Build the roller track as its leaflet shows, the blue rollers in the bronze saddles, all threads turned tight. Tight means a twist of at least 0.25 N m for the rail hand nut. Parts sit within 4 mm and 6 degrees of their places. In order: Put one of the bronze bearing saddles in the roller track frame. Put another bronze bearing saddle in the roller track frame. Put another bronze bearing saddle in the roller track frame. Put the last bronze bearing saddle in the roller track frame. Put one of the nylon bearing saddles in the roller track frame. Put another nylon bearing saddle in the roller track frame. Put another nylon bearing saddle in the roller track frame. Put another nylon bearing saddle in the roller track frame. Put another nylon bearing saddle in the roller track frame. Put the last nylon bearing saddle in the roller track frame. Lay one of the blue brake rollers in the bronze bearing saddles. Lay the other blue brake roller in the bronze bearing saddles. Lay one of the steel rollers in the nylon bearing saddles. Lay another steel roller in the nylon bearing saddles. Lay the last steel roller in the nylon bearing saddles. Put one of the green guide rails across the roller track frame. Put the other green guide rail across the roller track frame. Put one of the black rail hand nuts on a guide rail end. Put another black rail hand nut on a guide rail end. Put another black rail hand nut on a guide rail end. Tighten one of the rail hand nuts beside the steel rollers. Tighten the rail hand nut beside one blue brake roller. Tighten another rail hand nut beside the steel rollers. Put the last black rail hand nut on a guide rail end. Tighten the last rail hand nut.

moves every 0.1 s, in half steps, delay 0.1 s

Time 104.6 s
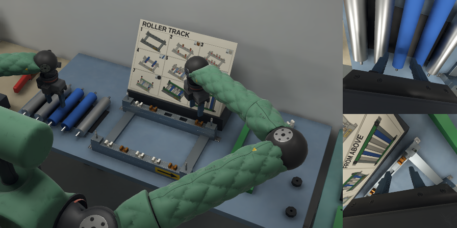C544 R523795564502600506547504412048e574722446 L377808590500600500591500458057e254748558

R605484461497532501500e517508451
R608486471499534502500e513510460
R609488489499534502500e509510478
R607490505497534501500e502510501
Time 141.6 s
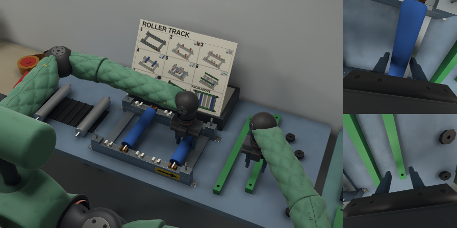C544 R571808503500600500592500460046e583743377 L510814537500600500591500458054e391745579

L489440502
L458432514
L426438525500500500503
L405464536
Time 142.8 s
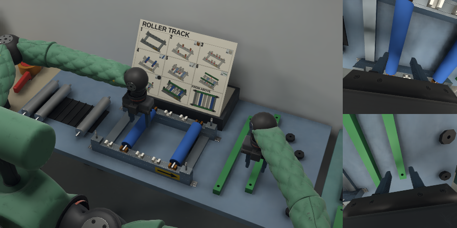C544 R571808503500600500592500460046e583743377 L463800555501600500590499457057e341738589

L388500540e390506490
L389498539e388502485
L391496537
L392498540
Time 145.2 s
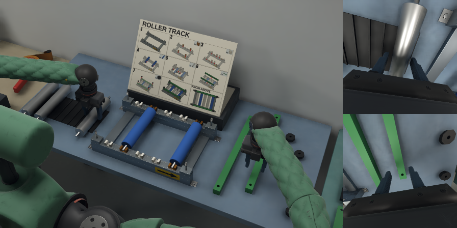C544 R571807503500600500592500460046e583742377 L414821585500600500591500458057e289751579

hold
hold
L496500499500500500460
L496498499500500500460
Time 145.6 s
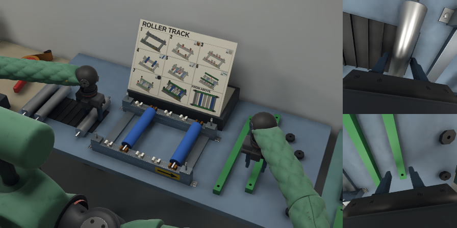C544 R571808503500600500592500460046e583742377 L414822585500600500591500458057e289752579

L498498499501500498460e507496503
L498498499501500498490
L498480499500500500490
L496450499500500500490
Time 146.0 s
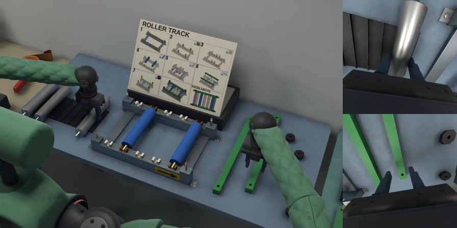C544 R571808503500600500592500460046e583742377 L414822585500600500591500458043e288751579

L498416499
L498388499
L507382492e516454504
L525390484e539452511
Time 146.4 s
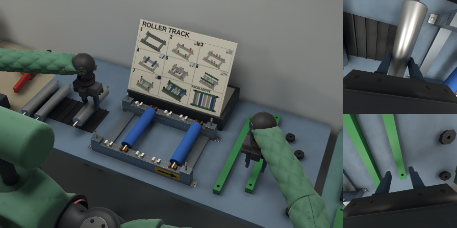C544 R571808503500600500592500460046e583742377 L414805585501600500591500458043e287746578

L553412473e565460521
L580452460e592474529
L596484451e607486533
L599506448e614500531
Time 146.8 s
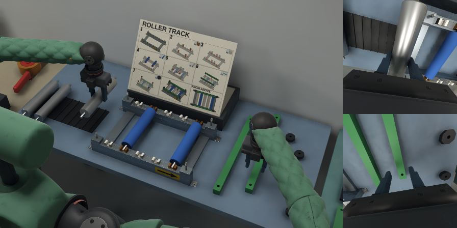C544 R571808503500600500592500460046e583742377 L428791578500600500591500458043e298737581

L595514449e612504526
L595516449e614508522
L597516449e618508517
L597518448e622510513
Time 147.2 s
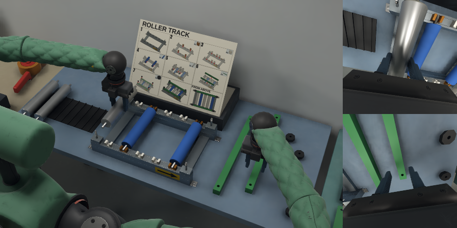C544 R571808503500600500592500460046e583742377 L449795568500600500591500458043e320736587

L595516449e617510507
L597518448e621510502
L596516451e617516498
L597516449e619514492
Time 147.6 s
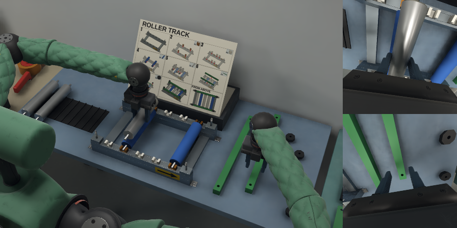C544 R571808503500600500592500460046e583742377 L470799557500600500591500458043e344737588

L594516451e616516487
L594514451e616518483
L576516459e594518483
L546522475e563522488
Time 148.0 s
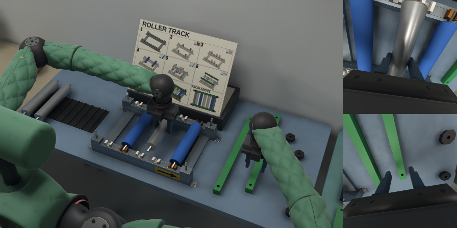C544 R571808503500600500592500460046e583742377 L491804546500600500591500458043e368739586

L519522490e530522494
L503510497
hold
L498494499
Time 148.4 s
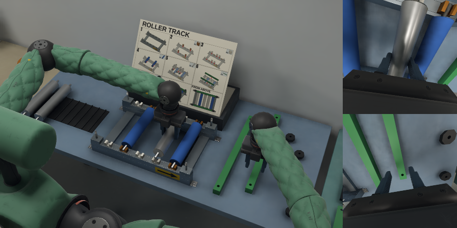C544 R571808503500600500592500460046e583742377 L495808544501600500591500458043e375742584

hold
hold
L496494499
hold
hold
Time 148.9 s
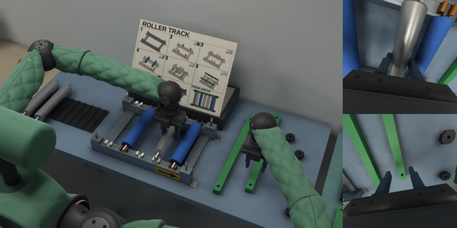C544 R571808503500600500592500460046e583742377 L495809544500600500591500458043e375742584

L494494498
hold
hold
hold
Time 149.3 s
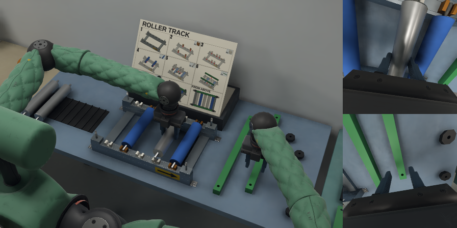C544 R571808503500600500592500460046e583742377 L495809544500600500591500458043e375742584

hold
L498498499
L498502499500502500500
L498506499
L498504499500500500500
L498504499
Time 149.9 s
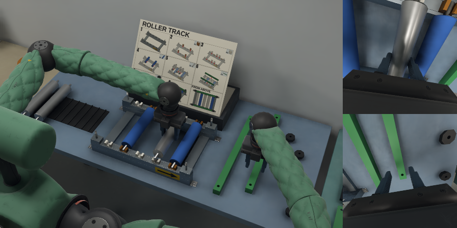C544 R571808503500600500592500460046e583742377 L495810544500600500591500458043e375743584

L498504499
L496504499
L496504499
L498504499
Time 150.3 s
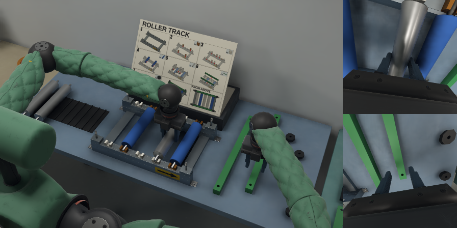C544 R571808503500600500592500460046e583742377 L495812544500600500591500458043e375744585

L498504499
L498504499
L496502499
hold
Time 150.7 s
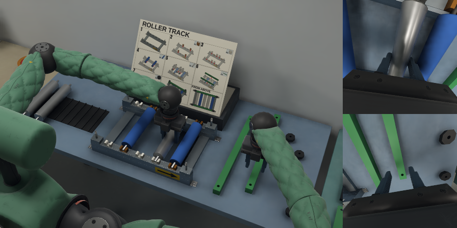C544 R571808503500600500592500460046e583742377 L495814544500600500591500458043e375745585

hold
L498494499
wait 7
L496496499500500500511
hold
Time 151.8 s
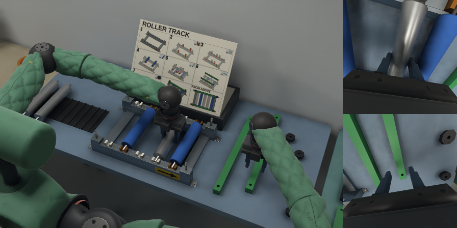C544 R571808503500600500592500460046e583742377 L495814544500600500591500458043e375745585

hold
L498498499
L498492499
L496468499
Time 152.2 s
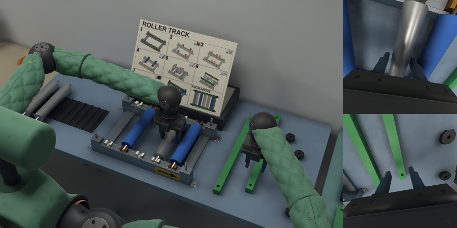C544 R571808503500600500592500460046e583742377 L495814544500600500591500458054e375745585

L489442500
L462432511
L432440525500500500503
L409464536
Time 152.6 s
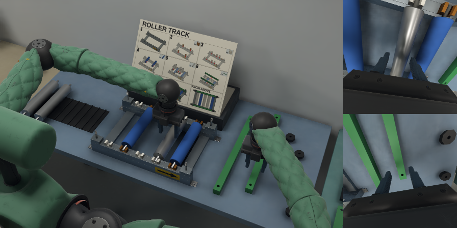C544 R571808503500600500592500460046e583742377 L492805545500600500591500458054e372740585

L399490540
L396504541e399506512
L396504541
L394502541
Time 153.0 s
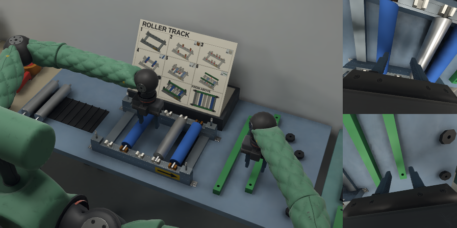C544 R571808503500600500592500460046e583742377 L472801553501600500591499458057e350739588

L395502539
L395502539e397512495
L397502540e399506489
L394502543e397506484
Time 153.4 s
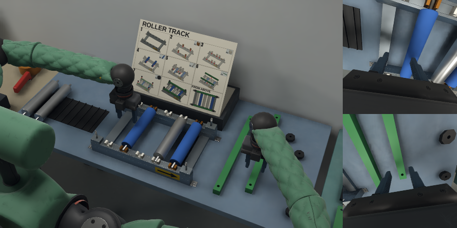C544 R571808503500600500592500460046e583742377 L450802562501600500591500458057e326740588

L394504541
L394504541
L397504540
L394502541e402508466
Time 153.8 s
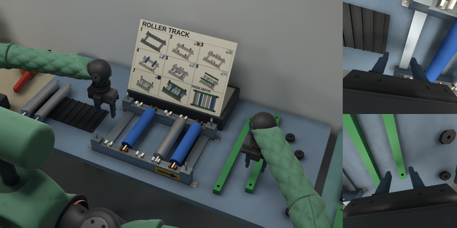C544 R571808503500600500592500460046e583743377 L429803571501600500591500458057e302742583

L395502539
L395502539
L395504539500502500500
L394504543e415512452
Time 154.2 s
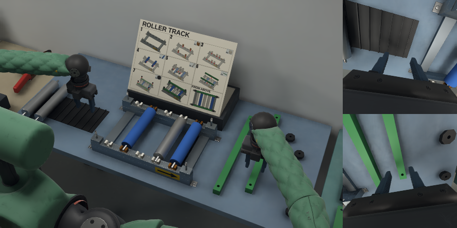C544 R571808503500600500592500460046e583743377 L407804580501600500591500458057e280744575

L394504543e422508451
L396502541e423512449
L397504540e430516449
Re501498513 L397504540e436508450
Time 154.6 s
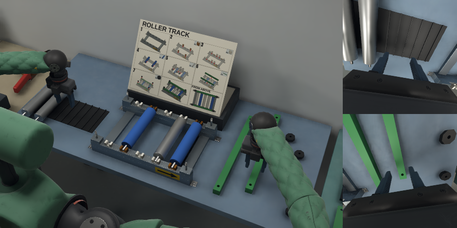C544 R571808503500600500592500460046e583742377 L385806589501600500590499457057e261746563

L405502536e447510454
L428502526e465514467
L450498517
L476500508
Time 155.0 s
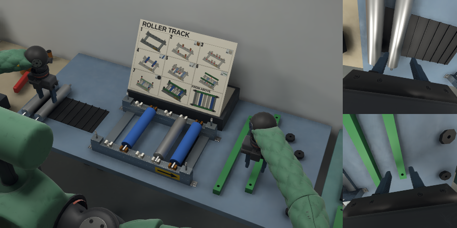C544 R571807503500600500592500460046e583742377 L366806596501600500590499457057e247749552

hold
hold
hold
hold
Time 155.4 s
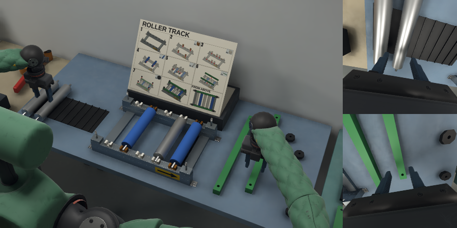C544 R571808503500600500592500460046e583742378 L363807597501600500590500457057e245749550

hold
L501498498
L503498499
hold
hold
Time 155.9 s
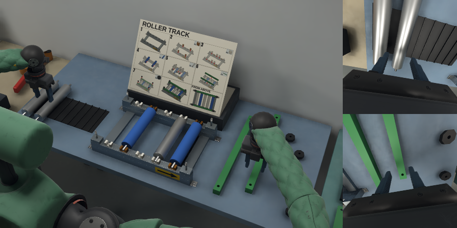C544 R571808503500600500592500460046e583742378 L363807597500600500590500457057e245749550

hold
L511514521
L522532543500498500500
L524546544
L517552532
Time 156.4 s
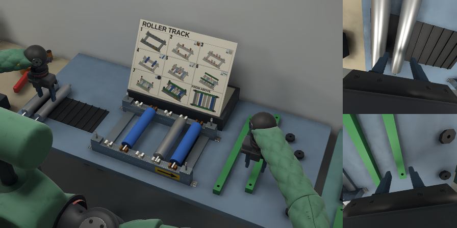C544 R571808503500600500592500460046e583742377 L366810602500600500590500457057e249750553

Re501498513 L507548516e523508519
L500540504502498501500
L498522499
L499510497
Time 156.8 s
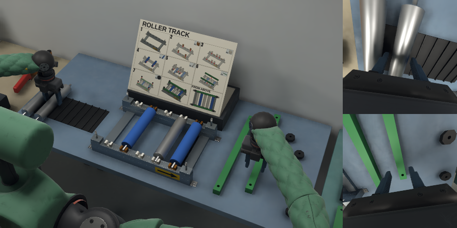C544 R571808503500600500592500460046e583742377 L368821607500600500591500458057e253751557

hold
L498500499
L498498499500500500460
L499498497500500500460
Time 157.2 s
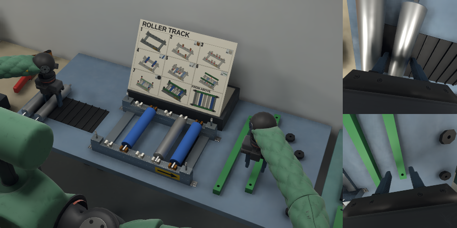C544 R571808503500600500592500460046e583742377 L368822607500600500591500459057e253752557

L499498497500500500460
L499498497500500500490
L499492497500500500490
L501468496500500500490
L508438495
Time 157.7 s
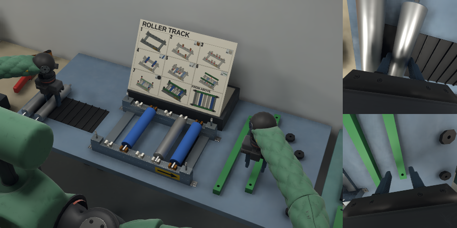C544 R571808503500600500592500460046e583742377 L368822606500600500591501458043e253752557

L532426483
L560426467
L581446456e561480547
Re501500513 L593464452e572478553
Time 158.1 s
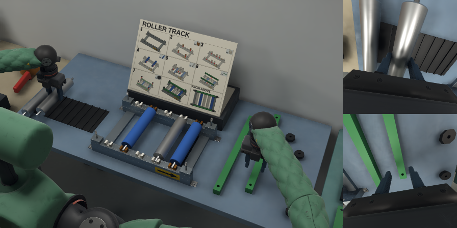C544 R571808503500600500592500460046e583742377 L375810603500600500591501459043e256749560

L598474452e580482554
L596474451e585486552
L597472449e589486552
L595474449501502498500e591488548
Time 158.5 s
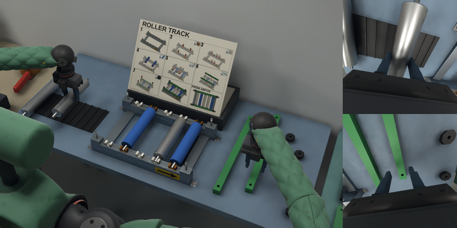C544 R571808503500600500592500460046e583743377 L395804593499600500591501459043e271744570

L594472451e594484545
L594474451e599486543
L593474452e601486539
L593474452e602488535
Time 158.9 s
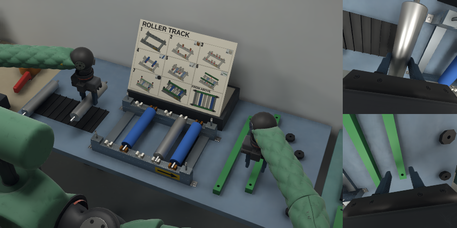C544 R571808503500600500592500460046e583742377 L416799583500600501591501458043e290741579

L592474452e606484530
L592474450e608484527
L592472452e607486522
L594472451e613488518
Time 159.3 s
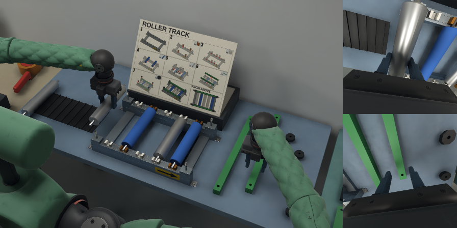C544 R571808503500600500592500460046e583742377 L436795573500600501591501458043e311737585

L594474451e613486513
L594474451e617490509
L594474451e614488503
L592482452e610492499
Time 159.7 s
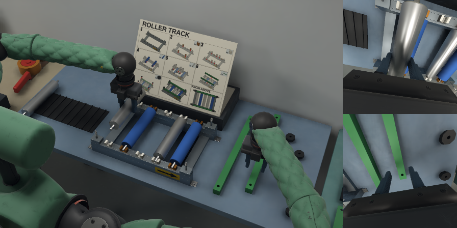C544 R571808503500600500592500460046e583742377 L457790562499600500591501458043e334733588

L586506456e604504497
L576534459e598524497
L551564473e574540498
L524578488e542550501
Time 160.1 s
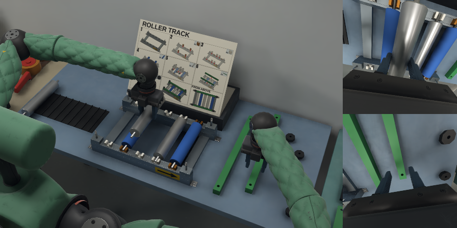C544 R571808503500600500592500460046e583742377 L476793553500600500591501458043e355733587

L504570495e523546502
L496548499e515534501
L496524499e508520501
L496508499
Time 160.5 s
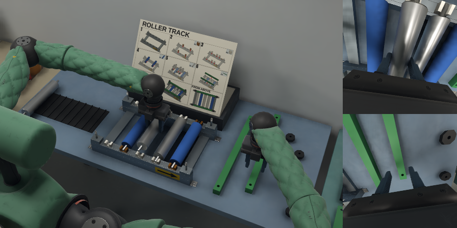C544 R571808503500600500592500460046e583742377 L480807551500600501591500458043e359740587

hold
hold
hold
hold
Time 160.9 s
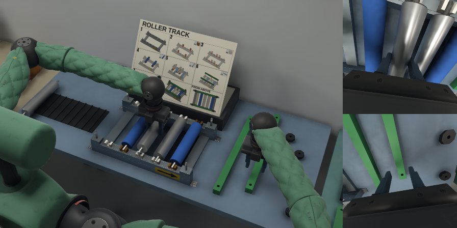C544 R571808503500600500592500460046e583742377 L480809551500600501591500458043e359741587

hold
hold
L496494499
hold
hold
L496494499
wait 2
L496498500
L496502500
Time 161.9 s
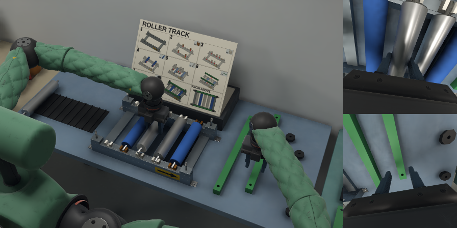C544 R571808503500600500592500460046e583742377 L479809551500600501591500458043e359741588

L497506501
L498506499
L498506499
L496506499
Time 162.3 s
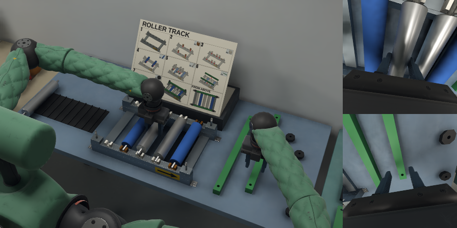C544 R571808503500600500592500460046e583742377 L479811551500600500591500458043e359742588

L496504499
L497504497
L498506499500500500500
L498506499
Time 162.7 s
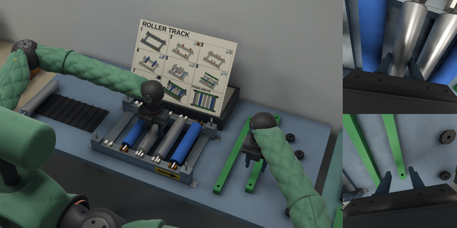C544 R571808503500600500592500460046e583742377 L479814551500600500591500458043e359744588

hold
hold
L498494499
hold
hold
L496494499
L496498499500500500511
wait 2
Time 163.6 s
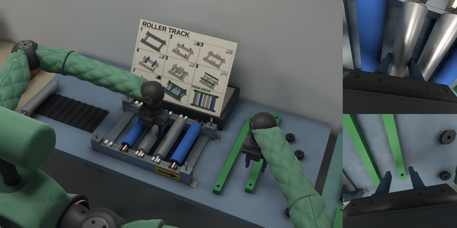C544 R571808503500600500592500460046e583742377 L479814552500600500591500458043e359744588

hold
hold
hold
L498486499
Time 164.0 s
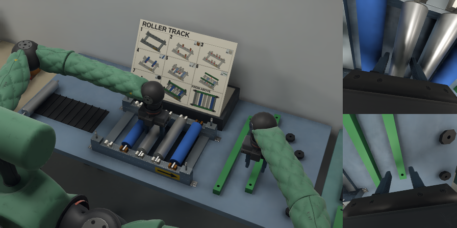C544 R571808503500600500592500460046e583742377 L479815552500600500591500458054e359744588

L496460499
L484438502
L456430515
L427446528500500500503
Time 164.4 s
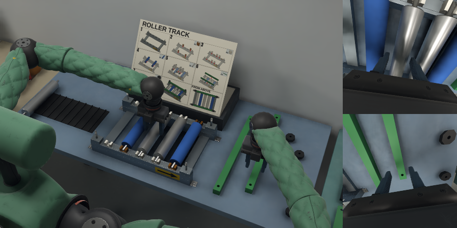C544 R571808503500600500592500460046e583742377 L478808552500600500591500458054e358741588

L406472537
L399494538e405502502
L394504541e397510499
L395502539e397512495
